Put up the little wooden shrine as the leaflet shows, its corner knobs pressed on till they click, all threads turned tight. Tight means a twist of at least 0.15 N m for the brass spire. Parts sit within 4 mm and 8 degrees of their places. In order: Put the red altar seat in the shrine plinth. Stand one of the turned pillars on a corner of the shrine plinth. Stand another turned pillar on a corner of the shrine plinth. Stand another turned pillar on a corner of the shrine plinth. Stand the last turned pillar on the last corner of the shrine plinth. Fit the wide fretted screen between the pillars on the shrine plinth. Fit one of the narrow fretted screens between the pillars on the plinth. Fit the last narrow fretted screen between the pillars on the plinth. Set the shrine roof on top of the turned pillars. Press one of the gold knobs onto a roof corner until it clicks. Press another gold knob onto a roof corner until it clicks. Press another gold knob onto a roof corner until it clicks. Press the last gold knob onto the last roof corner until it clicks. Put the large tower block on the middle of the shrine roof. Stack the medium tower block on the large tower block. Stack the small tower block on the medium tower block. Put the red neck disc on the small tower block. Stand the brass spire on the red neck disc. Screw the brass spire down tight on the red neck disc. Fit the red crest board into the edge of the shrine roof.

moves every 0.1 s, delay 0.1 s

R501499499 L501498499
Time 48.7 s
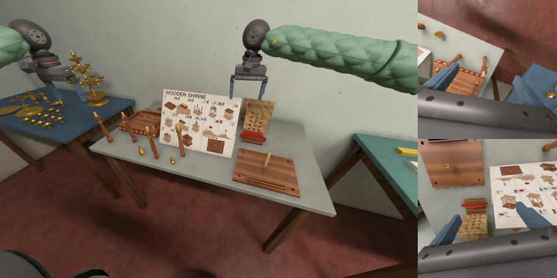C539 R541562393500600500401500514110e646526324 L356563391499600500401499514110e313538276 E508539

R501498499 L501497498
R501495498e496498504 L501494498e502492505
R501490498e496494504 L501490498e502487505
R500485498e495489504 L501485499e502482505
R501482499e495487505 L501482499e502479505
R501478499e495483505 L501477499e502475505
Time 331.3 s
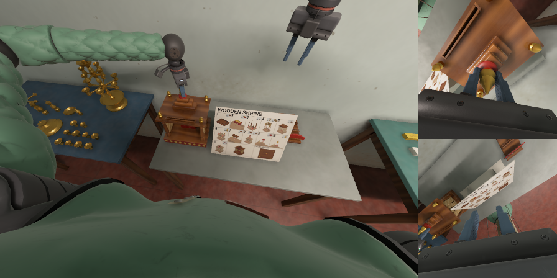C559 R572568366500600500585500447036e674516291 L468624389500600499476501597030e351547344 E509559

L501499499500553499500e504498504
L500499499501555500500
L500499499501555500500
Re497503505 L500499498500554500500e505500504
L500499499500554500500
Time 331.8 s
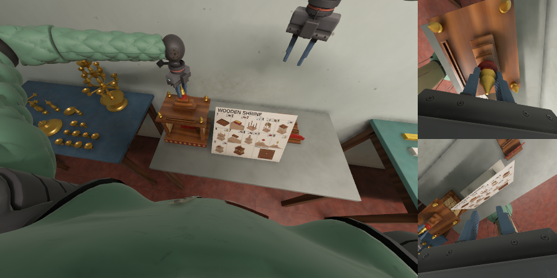C559 R572569366500600500585500447036e674516291 L468624389499600499574501567030e352546344 E509559

L500499499500554500500
L500499499500554500500e506499505
L500499499500554500500
L500499499500554499500
L500499499500555499500e505499504
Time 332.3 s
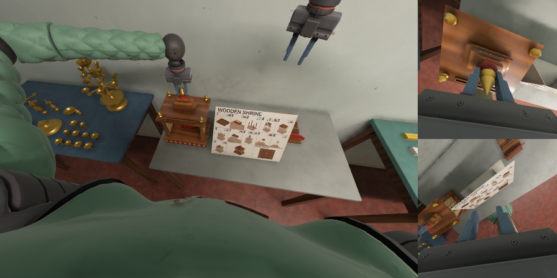C559 R572568366500600500585500447036e674516291 L468624389499600500597501476030e352545344 E509559

Re498505506 L500499499501550500510
L500499499501533500508
L500498498500513500500
hold
L500498498500496500500
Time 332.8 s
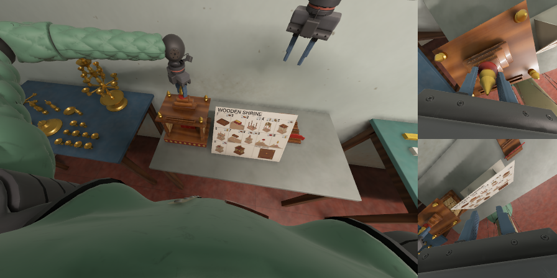C559 R572568366500600500585500447036e674517291 L467624389499600500567501426038e352544344 E509559

L500499499500478500500
L500499499500458500500e504502504
L500499499500447500500
L501498499500446500500
L500499498500446500500e505504504
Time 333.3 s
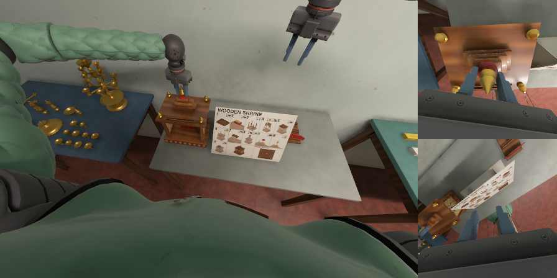C559 R572569366500600500585500447036e674517291 L468624389499600500595501467038e352545344 E509559

L500498498500447500500
L500498499500446500500
L500498499500446500500e505504504
L500499499500445500500
L500498499500446500500e505503504
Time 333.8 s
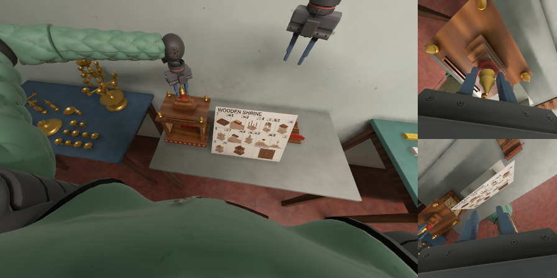C559 R572568366500600500585500447036e674517291 L468623389500600500573500568038e351546344 E509559

L500498499500446501500
L500498499500446501500e505503505
L500499498500446500500
Re498500505 L500499498500447500500e504502503
L500500498500445500500
